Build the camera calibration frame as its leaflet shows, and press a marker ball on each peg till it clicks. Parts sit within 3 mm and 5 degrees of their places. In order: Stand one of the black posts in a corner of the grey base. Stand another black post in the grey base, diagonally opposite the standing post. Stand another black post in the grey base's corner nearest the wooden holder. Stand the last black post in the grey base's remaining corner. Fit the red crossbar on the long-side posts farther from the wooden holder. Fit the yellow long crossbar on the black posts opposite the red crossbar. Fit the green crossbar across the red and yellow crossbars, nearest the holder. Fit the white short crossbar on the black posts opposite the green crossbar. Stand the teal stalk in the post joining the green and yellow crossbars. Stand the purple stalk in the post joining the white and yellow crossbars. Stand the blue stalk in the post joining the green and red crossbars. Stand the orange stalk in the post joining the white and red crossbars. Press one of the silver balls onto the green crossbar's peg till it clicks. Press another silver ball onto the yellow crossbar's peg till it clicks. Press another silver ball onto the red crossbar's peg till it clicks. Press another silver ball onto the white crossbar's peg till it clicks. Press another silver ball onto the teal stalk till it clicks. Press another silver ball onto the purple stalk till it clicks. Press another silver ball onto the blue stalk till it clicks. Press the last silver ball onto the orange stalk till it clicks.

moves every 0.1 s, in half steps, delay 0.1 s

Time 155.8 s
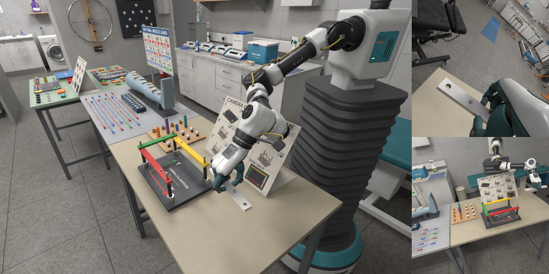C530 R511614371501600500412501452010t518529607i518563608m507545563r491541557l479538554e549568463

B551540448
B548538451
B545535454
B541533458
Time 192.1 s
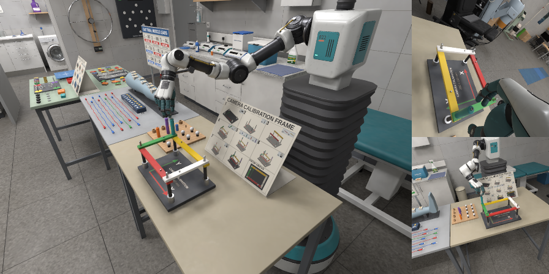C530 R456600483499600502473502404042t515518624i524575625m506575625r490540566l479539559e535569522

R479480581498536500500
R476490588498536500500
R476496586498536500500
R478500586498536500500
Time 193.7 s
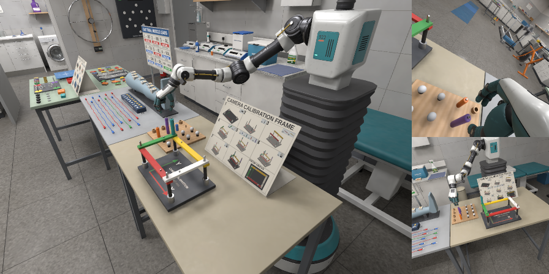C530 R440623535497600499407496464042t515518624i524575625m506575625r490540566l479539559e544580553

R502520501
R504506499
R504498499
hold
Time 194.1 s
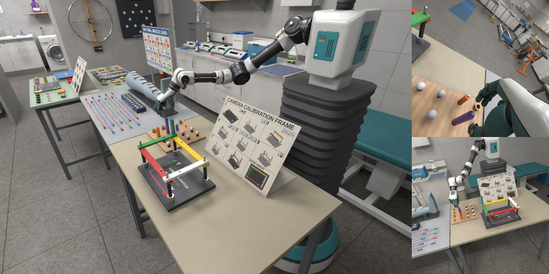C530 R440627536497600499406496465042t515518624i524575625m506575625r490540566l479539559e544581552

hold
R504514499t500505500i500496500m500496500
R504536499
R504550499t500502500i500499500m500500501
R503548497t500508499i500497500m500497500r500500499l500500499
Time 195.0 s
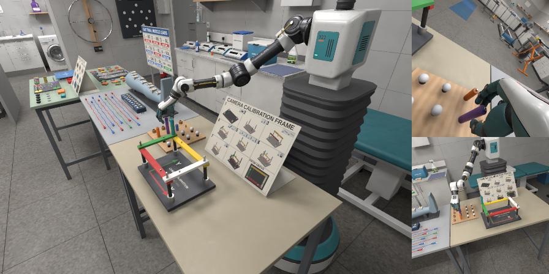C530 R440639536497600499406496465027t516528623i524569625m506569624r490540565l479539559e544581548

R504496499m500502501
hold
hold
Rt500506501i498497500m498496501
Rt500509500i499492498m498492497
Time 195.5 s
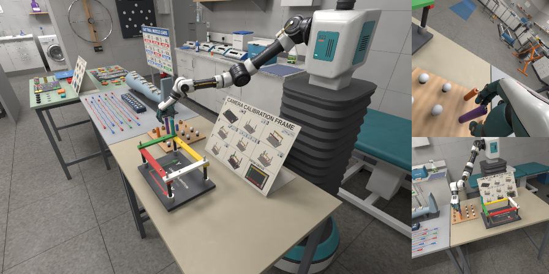C530 R440639536496600499406496465033t515523624i524571625m506571625r490540566l479539560e544581548

Rt500510499i499492498m498492497
Rt501512498i500492498m499492497
Rt502512498i499493498m500493497
Rt502510498i499493498m500493496
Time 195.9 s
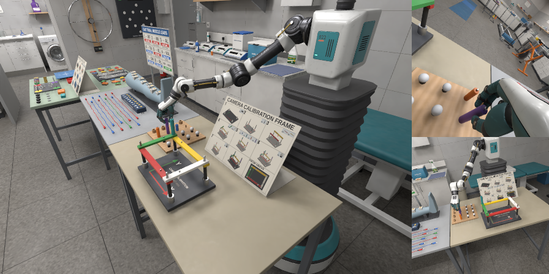C530 R440639536496600499406496465012t516535623i522562623m504561623r490540566l479539560e544581548

Rt501511498i499493498m500493497
Rt500513496i499493497m500493496
Rt500514496m501493496
Rt499516495
Rm501494497
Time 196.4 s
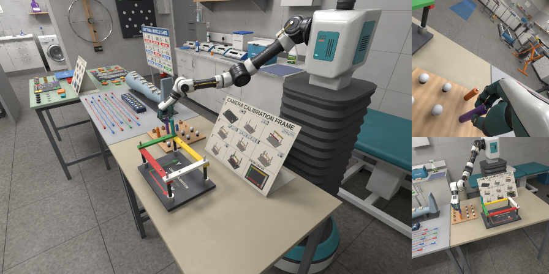C530 R440639536497600499406496465009t516536624i522562623m504558621r490540566l479539560e544581548

hold
hold
R504484499
R504470499
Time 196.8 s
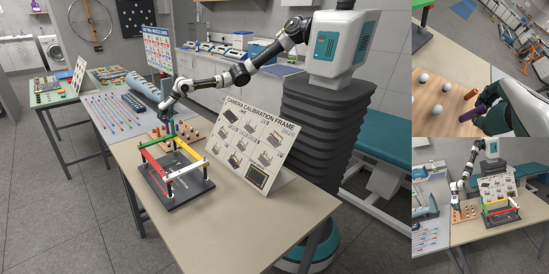C530 R440639536497600499406496465009t516537624i522562623m504559621r490540566l479539560e544581548

R502450500
R507438494500496502500
R526432471500484502500
R548438445500472500500
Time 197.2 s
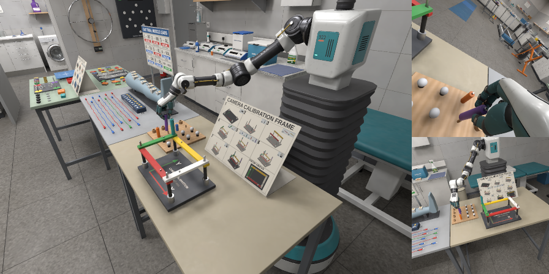C530 R440632535496600499406496465009t516537624i522562623m504559621r490540566l479539560e545581551

R564446425500462498500
R568454415500458498500
R570460409498458499500
R572462406498458500500
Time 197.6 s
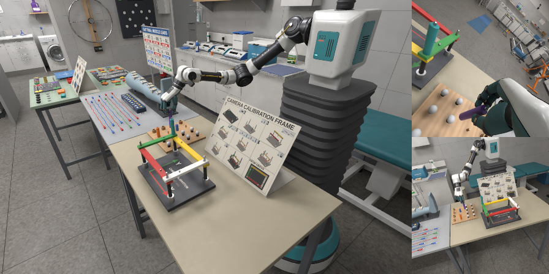C530 R451622523496600499417496445009t516537624i522562623m504559621r490540566l479539560e549585556

R572464406498458500500
R571464404500458498500
R567466403500458498500
R562466400500458498500
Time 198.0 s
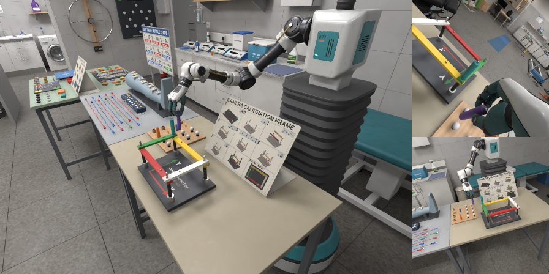C530 R464615505497600497435496424009t516537624i522562623m504559621r490540566l479539560e552588553

R558464399500458500500
R555464396500458498500
R550464395500458500500
R548464393498458499500
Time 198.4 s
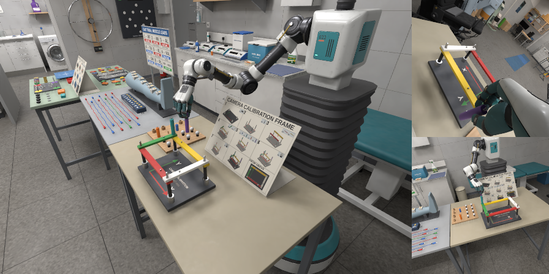C530 R475609485498600497458496409009t516537624i522562623m504559621r490540566l479539560e552591539

R544464392498458500500
R540464393500458500500
R537466390500460500500
R533466391500460500500
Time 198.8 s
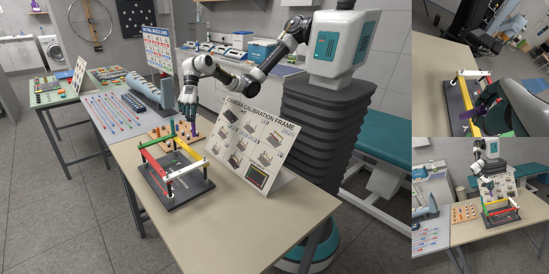C530 R483603464499600496486496401009t516537624i522562623m504559621r490540566l479539560e551588519

R532466389500460500500
R530466390500458500500
R531468391500460500500
R529472400498464500500
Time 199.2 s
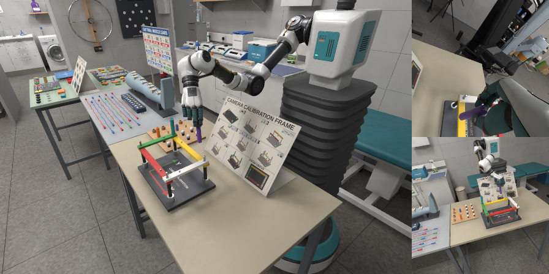C530 R489597443501600496514496401009t516537624i522562623m504559621r490540566l479539560e549577500

R525488424498472500500
R515506451498482500500
R509520477500492500500
R504522493
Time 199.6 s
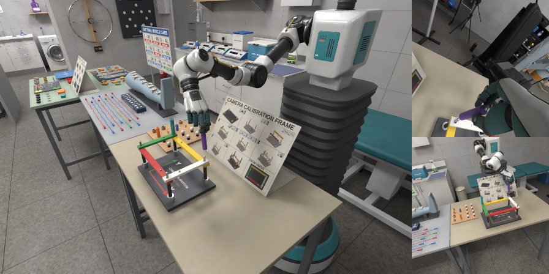C530 R493595427502600496533495406009t516537624i522562623m504559621r490540566l479539560e549565488

R504514499
R504504499
hold
hold
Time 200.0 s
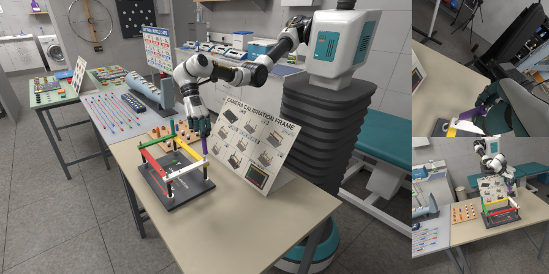C530 R493599426502600496534495406009t516537624i522562623m504559621r490540566l479539560e549565488

hold
R504492501508500506500
R504488499513500511500
R503490497511500512500
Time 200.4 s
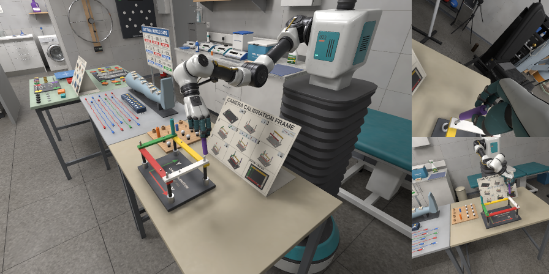C530 R493599426501600497534497406009t516537624i522562623m504559621r490540566l479539560e549565487

R504500499
R504504501502500501500
hold
hold
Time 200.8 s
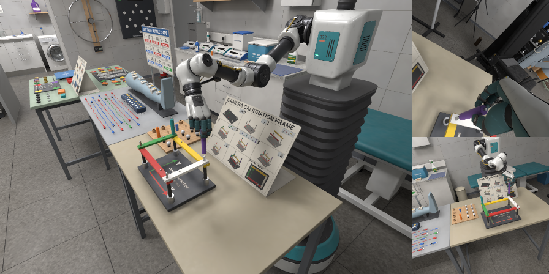C530 R493599426496600502534504406009t516537624i522562623m504559621r490540566l479539560e551564486

hold
hold
R504498499
R504502499
R504506499
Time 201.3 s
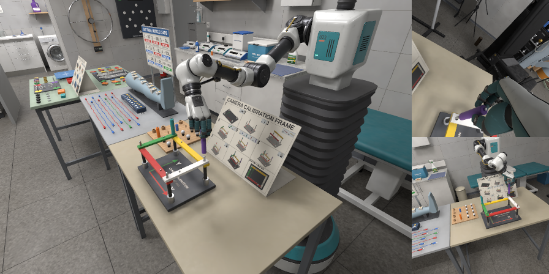C530 R493599426496600503534504406009t516537624i522562623m504559621r490540566l479539560e551564485

R504508499
R504506499
R504506501
R504506501
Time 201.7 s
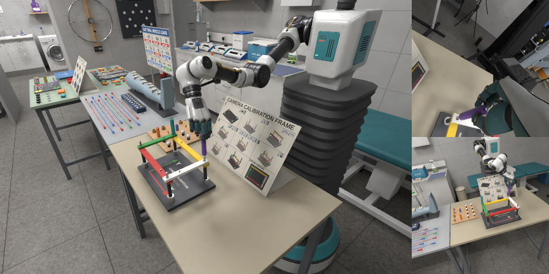C530 R493601426496600503534504406009t516537624i522562623m504559621r490540566l479539560e551565486

R504504501
R504504499
R504504499
R504504499
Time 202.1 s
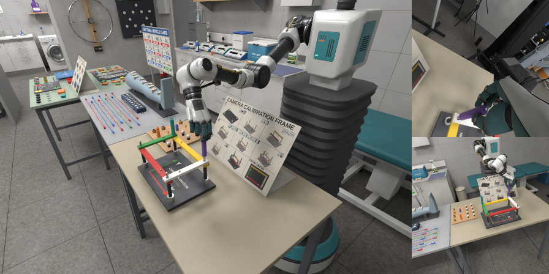C530 R493602426496600503534504406009t516537624i522562623m504559621r490540566l479539560e551565486

R502506500
R502506500
R502506501
R504506501
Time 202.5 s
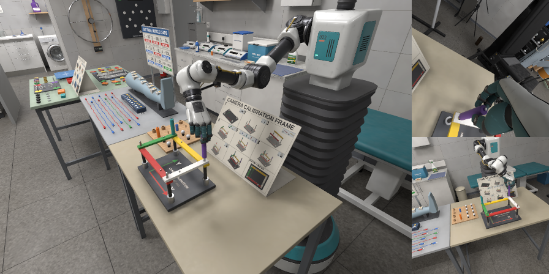C530 R493604426496600503534504406009t516537624i522562623m504559621r490540566l479539560e551566486

R504508501
R504508499
R504508499
R504508499
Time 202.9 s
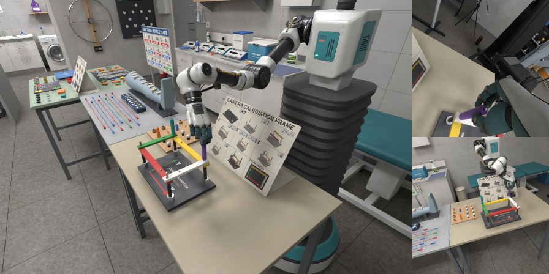C530 R493606426496600503534504406009t516537624i522562623m504559621r490540566l479539560e551566486

R504506499
R504504499
hold
hold
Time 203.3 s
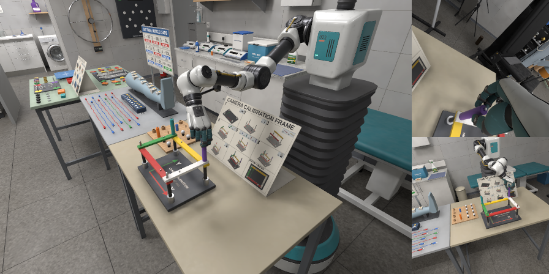C530 R493608426496600503534504406009t516537624i522562623m504559621r490540566l479539560e552567486

hold
Rt499511496i499495498m500495497
Rt500504499i500498499m500498499
Rt500499500i500501500m500501500
Rt500497500i500503500m500503500
Rt500495500i500505501m500505501
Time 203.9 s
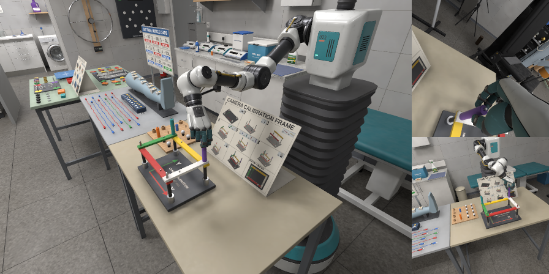C530 R493608426496600503534504406011t516536625i522563623m504559621r490540566l479539560e552567486

Rt500481499i501516502m500516503
Rt499484499m502515503
Rt499488500i501508502m502509503
Rt499497500i501498500m502502501
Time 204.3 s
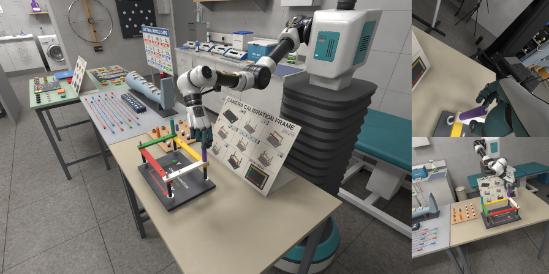C530 R493608426496600503534504406038t516522624i523576625m504573624r490540566l479539560e552567486

hold
Ri500497500m501500500
hold
R502494501
R502482501
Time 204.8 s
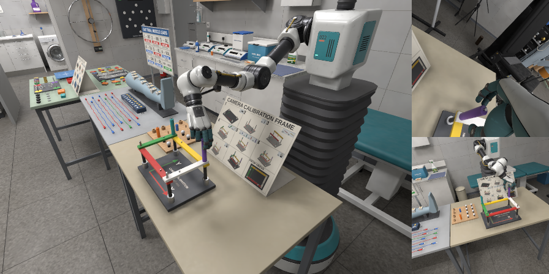C530 R493608426496600503534504406042t515518624i523575625m506575625r490540566l479539560e552567486

R502468500
R502452501500502500500
R502442508500504500500
R492436535500514500500i500501500
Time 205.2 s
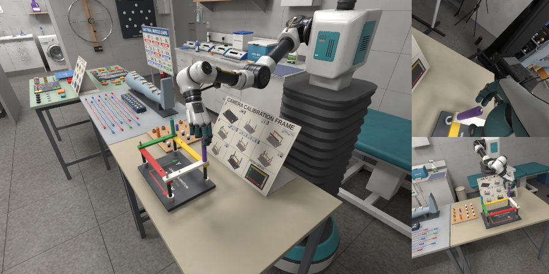C530 R493603426496600503534504406041t515519624i523575625m506575625r490540566l479539560e551566486

R479440567500522498500
R470458596500528498500
R465474609498530499500
R464488614498532499500
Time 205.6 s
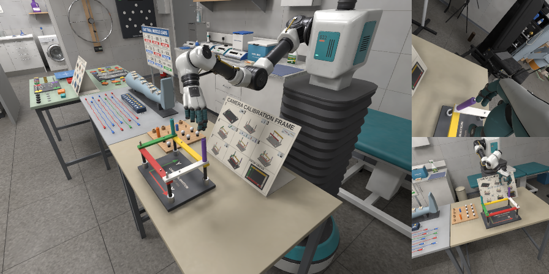C530 R490593437497600502522503402042t515519624i523575625m506575625r490540566l479539560e549570492

R464492612500532498500
R464494612500532498500
R462494614500530500500
R462498614498530500500
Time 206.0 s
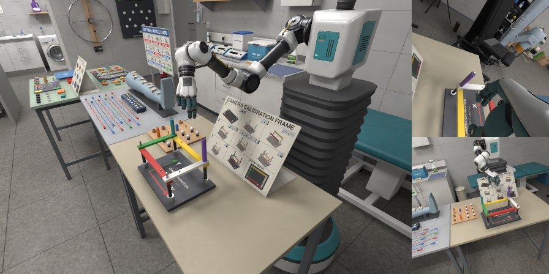C530 R482591459498600502500502400042t515519624i523575625m506575625r490540566l479539560e545578509

R462500614498530500500
R464504614498532499500
R464508614498532499500
R466516611498530500500
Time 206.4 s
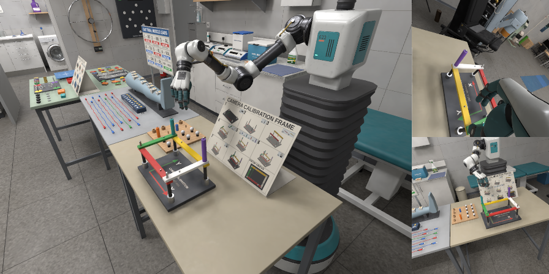C530 R474592482498600501479500402042t515519624i523575625m506575625r490540566l479539560e542581531

R465524609500530500500
R467534607500532500500
R466542605498532500500
R469552600498530500500
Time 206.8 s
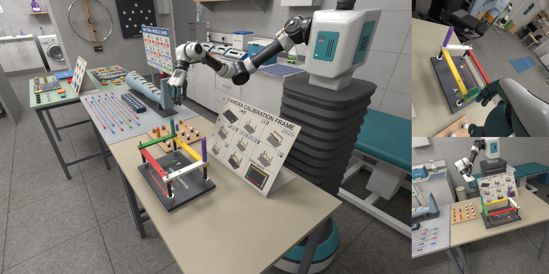C530 R467597503499600500459500409042t515519624i523575625m506575625r490540566l479539560e543580552

R470560596498530500500
R472570589499532502500
R475578582499532502500
R477584576499532502500
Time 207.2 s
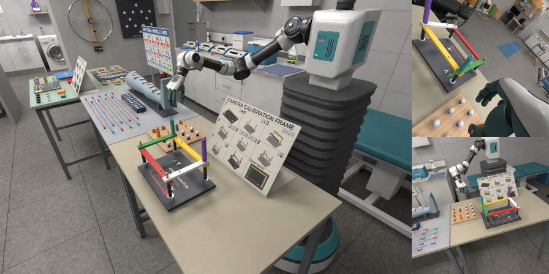C530 R460609522499600499441498419042t515519624i523575625m506575625r490540566l479539560e548578567

R477588574499530502500
R478588569500530502500
R480582563500528502500
R487570547500522502500
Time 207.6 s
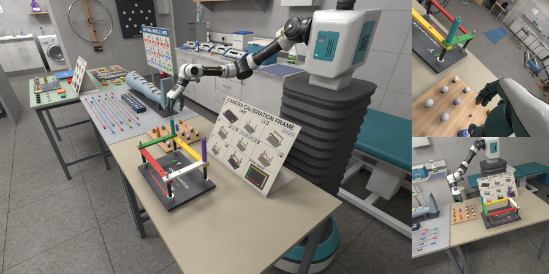C530 R455626537498600498426497433042t515519624i523575625m506575625r490540566l479539560e552580571

R493554531500514502500
R499540513500508502500
R502528501
R503516497
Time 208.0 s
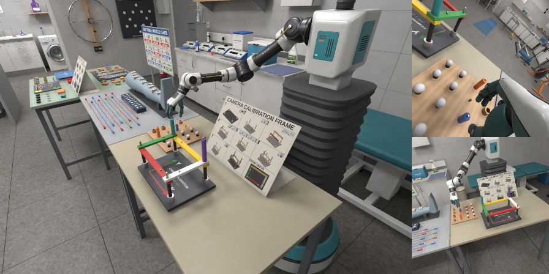C530 R453638545497600498419496442042t515519624i523575625m506575625r490540566l479539560e552582568

R501502498500500500500
hold
hold
R504496499
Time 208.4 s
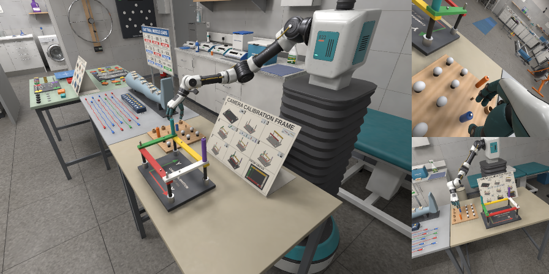C530 R453641544497600498418496443042t515519624i523575625m506575625r490540566l479539560e552583567

R504508499t500501500
R504526499t501507499i500497499m500497499r500500499l500500499
R503544497t500502500i500499500m500500501r500500499l501500500
R503550497t500508499i500496500m500496500r500500498l500500499
R504544499t500500501m500497501r500500501l501500500
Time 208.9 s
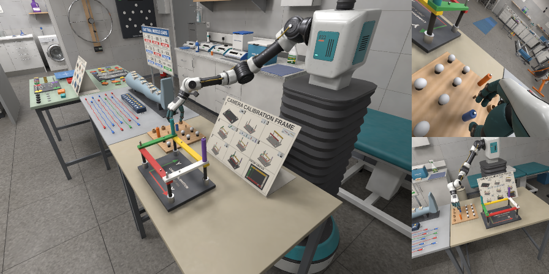C530 R453646544497600498418496443036t515522624i523574625m506573625r490540566l478539559e552584564

R504528499t500504500i500498500m500498499r500500501
R502512500t501510498i500495499m500495498r500500498l500500498
R504502499t500499500i500499500m500499500r500500501l500500501
Rm500500501r500500501l500500501
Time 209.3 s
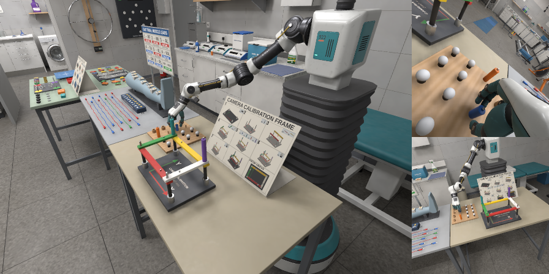C530 R453653544497600498418496443029t515527624i523571625m506571624r490540566l479539559e550584560

hold
hold
Rt501507501i498497501m498496501
Rt501510500i499493499m498492498
